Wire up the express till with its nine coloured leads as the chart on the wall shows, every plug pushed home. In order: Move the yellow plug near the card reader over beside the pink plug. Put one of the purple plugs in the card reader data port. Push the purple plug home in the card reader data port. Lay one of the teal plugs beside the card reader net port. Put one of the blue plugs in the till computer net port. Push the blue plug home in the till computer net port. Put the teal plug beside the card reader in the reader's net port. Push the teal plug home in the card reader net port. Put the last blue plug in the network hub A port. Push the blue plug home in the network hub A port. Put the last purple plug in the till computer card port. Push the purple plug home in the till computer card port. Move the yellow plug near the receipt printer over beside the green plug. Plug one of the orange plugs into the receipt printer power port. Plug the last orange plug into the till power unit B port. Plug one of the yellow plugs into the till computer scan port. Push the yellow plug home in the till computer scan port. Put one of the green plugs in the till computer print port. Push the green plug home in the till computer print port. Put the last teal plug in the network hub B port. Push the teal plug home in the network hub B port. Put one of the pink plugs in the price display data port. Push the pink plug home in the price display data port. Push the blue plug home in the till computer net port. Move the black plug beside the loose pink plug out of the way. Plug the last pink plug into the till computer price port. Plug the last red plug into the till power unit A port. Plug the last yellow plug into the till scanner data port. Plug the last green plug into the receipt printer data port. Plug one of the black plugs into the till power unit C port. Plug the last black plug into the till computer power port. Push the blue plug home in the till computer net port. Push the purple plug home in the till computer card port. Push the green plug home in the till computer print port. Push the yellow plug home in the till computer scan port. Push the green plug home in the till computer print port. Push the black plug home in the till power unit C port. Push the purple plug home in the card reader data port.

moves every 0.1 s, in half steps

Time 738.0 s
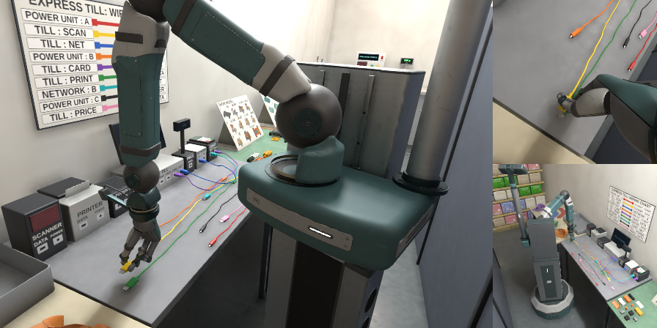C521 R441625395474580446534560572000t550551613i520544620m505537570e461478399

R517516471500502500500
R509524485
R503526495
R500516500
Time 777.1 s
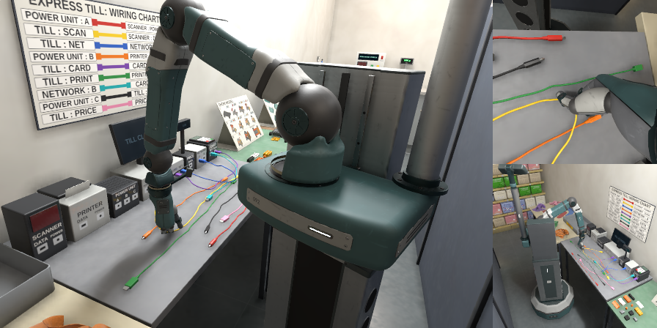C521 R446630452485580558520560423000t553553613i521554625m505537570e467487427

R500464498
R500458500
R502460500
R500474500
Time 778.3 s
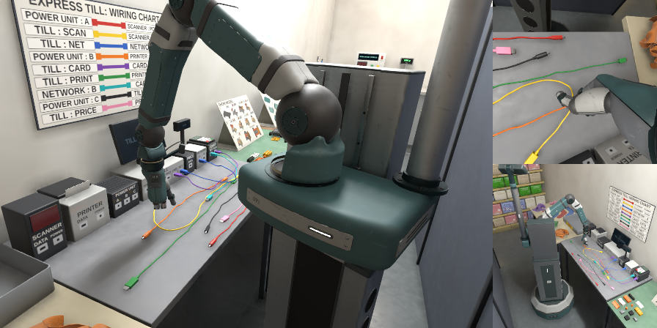C521 R438614462486580558519560422000t553553613i521554625m505537570e473478426

R454488571500506500500
R449502575500506500500
R444512572
R442522566500504502500
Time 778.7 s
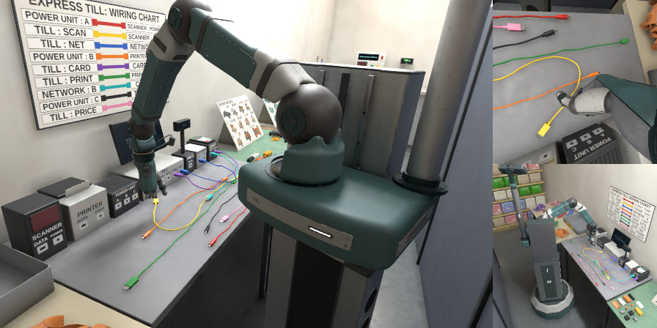C521 R427615478489580559516560421000t553553613i521554625m505537570e471487432

R444526557500504502500
R453522545
R467516531500502502500
R483508515
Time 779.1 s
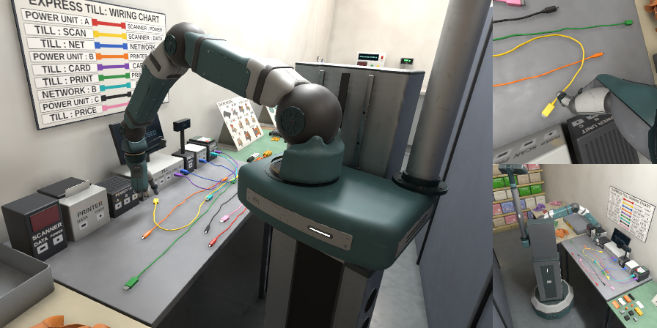C521 R419619486490580559514560421000t553553613i521554625m505537570e467500436

hold
hold
R500500500500500500500
hold
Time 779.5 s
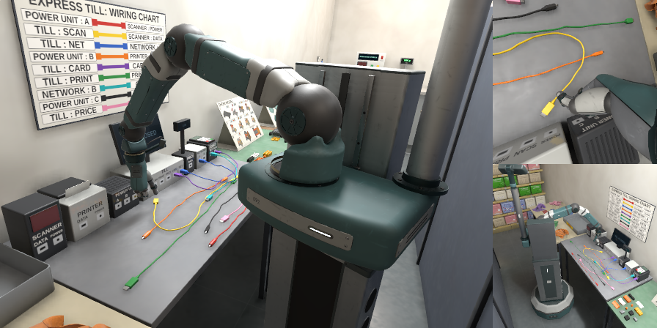C521 R419620487490580559514560421000t553553613i521554625m505537570e467501436

hold
Rt498500501i500492495
Rt501500500
Rt501500500i499493495
hold
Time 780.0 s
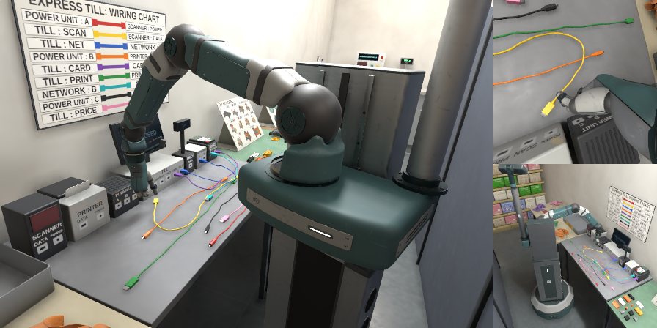C521 R419620487490580559514560421000t554553613i520546620m505537570e467501436

hold
hold
hold
hold
hold
Rt499502499
hold
hold
Rt500501499
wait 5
R501512512
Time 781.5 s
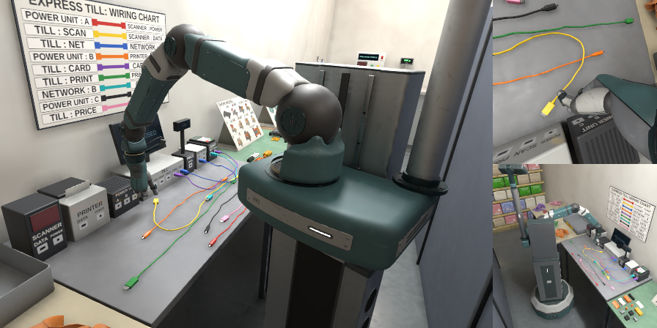C521 R419620487490580559514560421000t554555612i520545619m505537570e467501436

R502524526500502500500
R505532536
R505536536
R503536528
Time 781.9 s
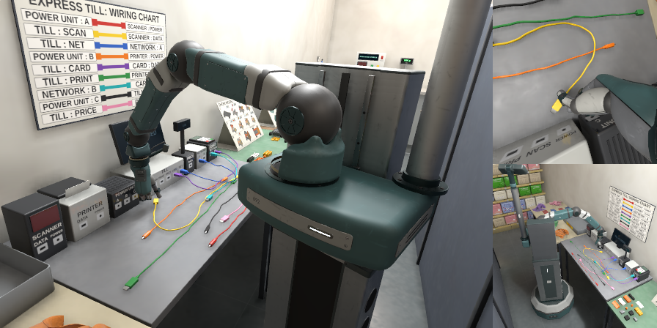C521 R419627494490580559513560421000t554555612i520545619m505537570e467509440

R502534518
R502528508
R500522502
R500512500
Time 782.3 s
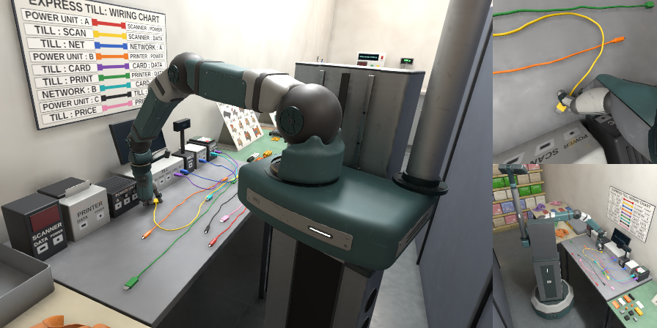C521 R420633496490580559513560421000t554555612i520545619m505537570e467515442

hold
hold
R502502501t500498501
R504502501t500495501
hold
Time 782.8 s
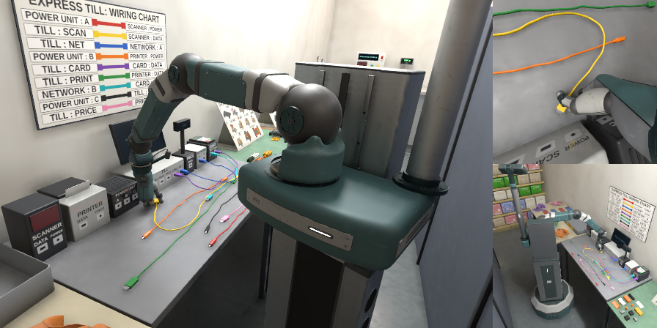C521 R420633496490580559513560421000t554552612i520545619m505537570e467516442

Rt500495501
Rt500501500
Rt499504499
Rt499505498
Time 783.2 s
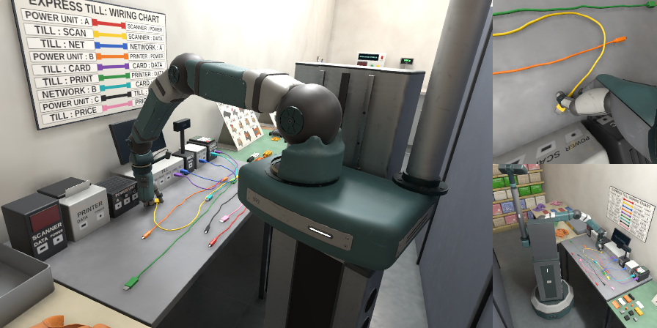C521 R420633496490580559513560421000t553552612i520545619m505537570e467516442

Rt492503501
hold
Ri501500501
R500502500t495501501i500499500
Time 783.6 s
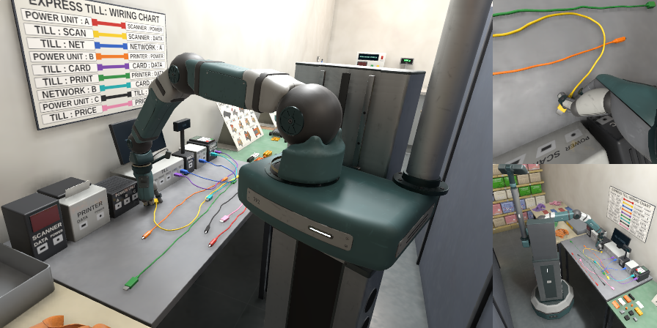C521 R420633496490580559513560421000t550553613i520546620m505537570e467516442

Rt496500501i500498500
Rt497499501
hold
hold
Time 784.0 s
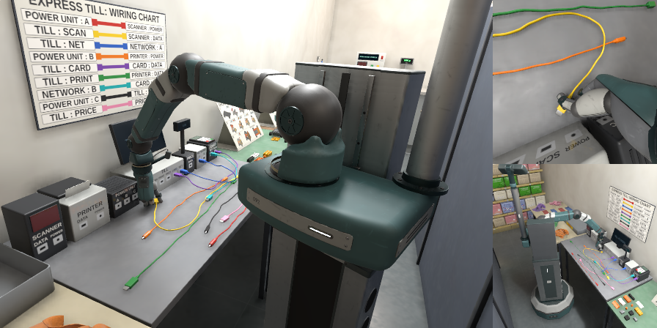C521 R420633496490580559513560421000t550551614i520544620m505537570e467516442

Ri501501500
hold
hold
hold
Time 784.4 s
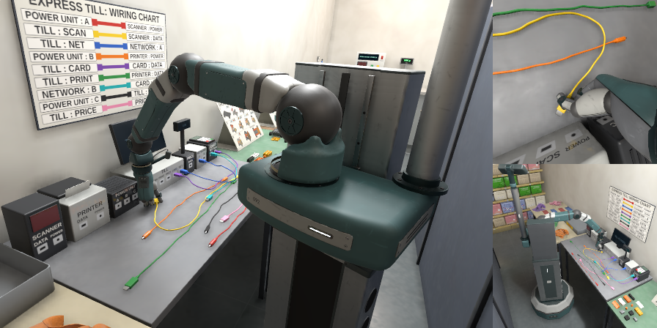C521 R420633496490580559513560421000t551550613i521544619m505537570e467516442

hold
R500498500
R500488500
R500476500
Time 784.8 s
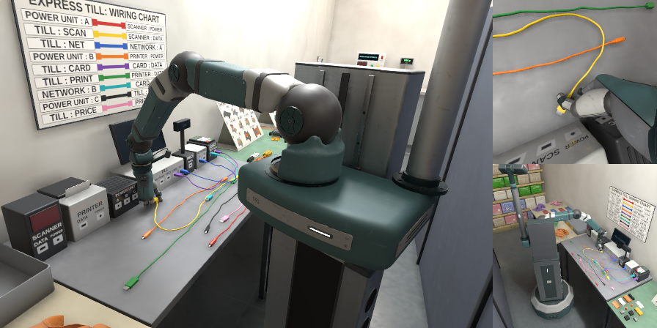C521 R420632496490580559513560421000t551550614i521544619m505537570e467515442

R502470493
R503472487
R505474472500496500500
R510476456500494500500
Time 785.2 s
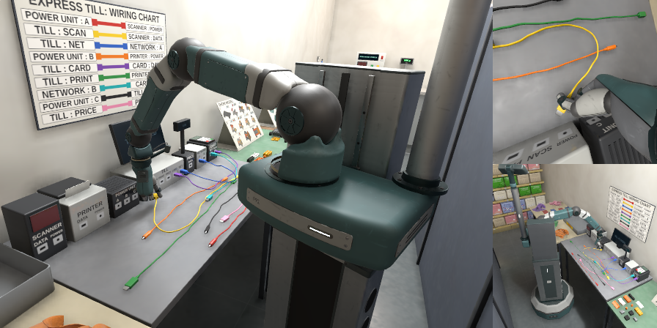C521 R421626491489580559515560422000t551550614i521544619m505537570e468507440

R514472439500492500500
R515470428500488500500
R514474422500484500500
R513482420500480498500
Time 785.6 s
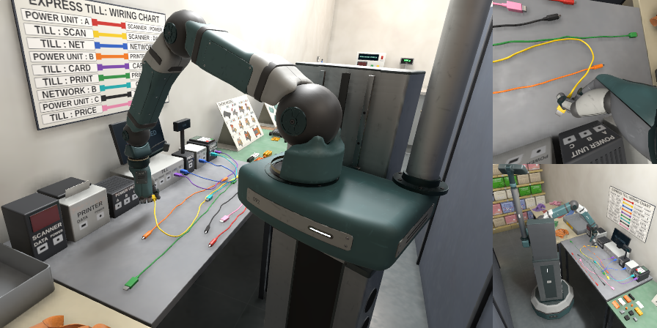C521 R424620476483580558522561424000t551550614i521544619m505537570e467494433

R513490419500476498500
R510496417500474498500
R508500418500472500500
R508500418500470500500
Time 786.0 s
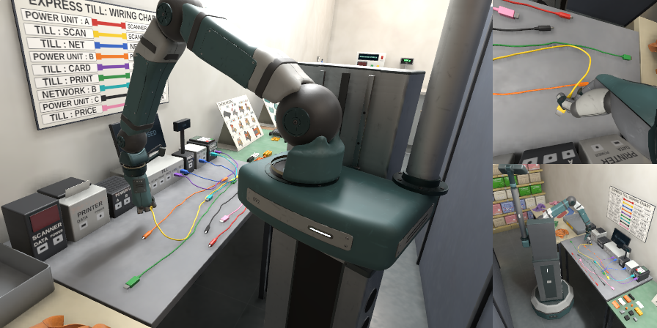C521 R425619458471579553537561430000t551550614i521544619m505537570e466486425

R508500418500470498500
R508500418500470498500
R508500418500470500500
R509502419500470500500
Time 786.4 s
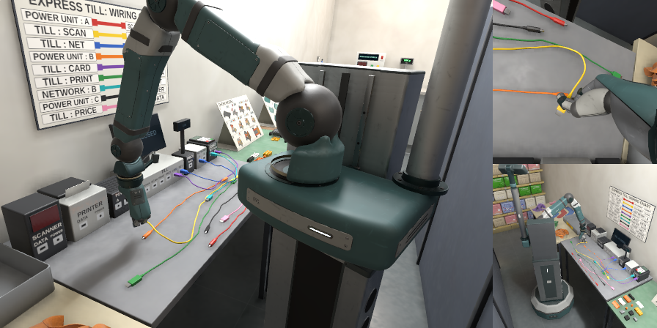C521 R426619440460580546552561440000t551550614i521544619m505537570e465481416

R509504421500472500500
R512510423500474500500
R512516425500474498500
R513520429500476498500
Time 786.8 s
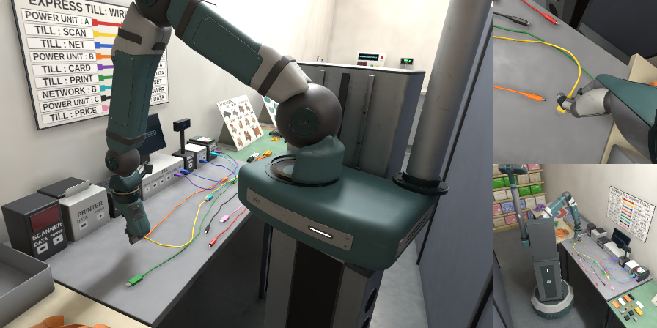C521 R428622423452580537563560451000t551550614i521544619m505537570e462480407

R516522432500476500500
R515522435500478500500
R513520443500482500500
R510520456500486500500
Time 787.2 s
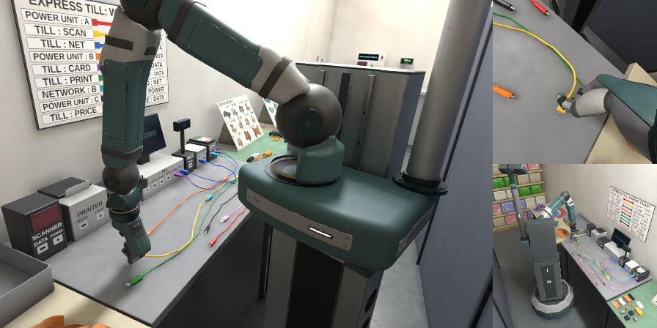C521 R431627409447580529570560461000t551550614i521544619m505537570e459481399

R508524473500490500500
R503528487
R501526496500498500500
R500522500
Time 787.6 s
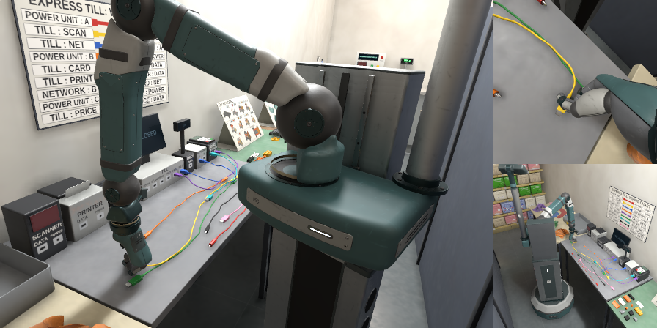C521 R431632407446580527571560464000t551550614i521544619m505537570e456486397

R500514500
hold
hold
hold
Rt499506498
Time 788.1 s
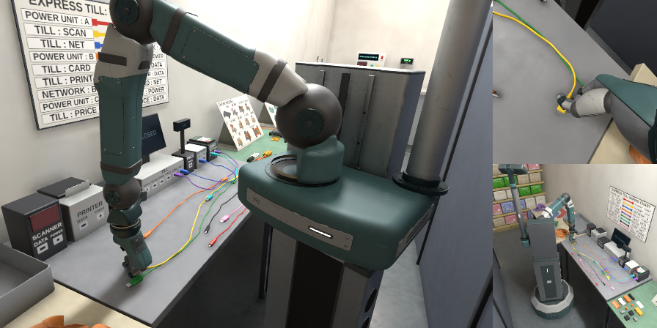C521 R431633407446580527571560464000t551550614i521544619m505537570e455487397

Rt499508497
Rt499509497
Rt499508497
Rt499506498
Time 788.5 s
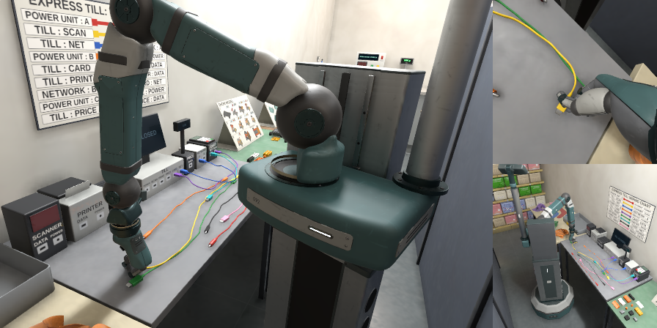C521 R431633407446580527571560464000t553553612i521545620m505537570e455487397

Rt499503499
Rt500499500
Rt500497501
Rt500495501
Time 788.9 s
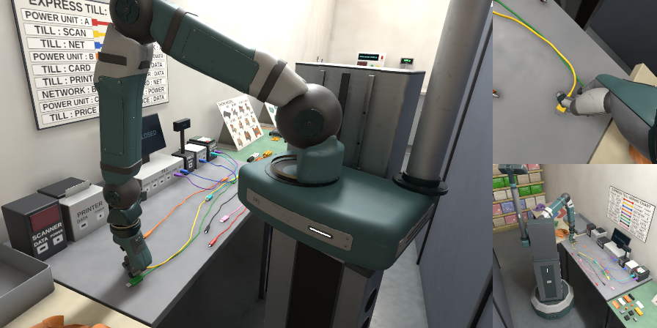C521 R431633407446580527571560464000t554552613i521545620m505537570e455487397

Rt500495501
hold
Rt500501500
R500498500t499506498
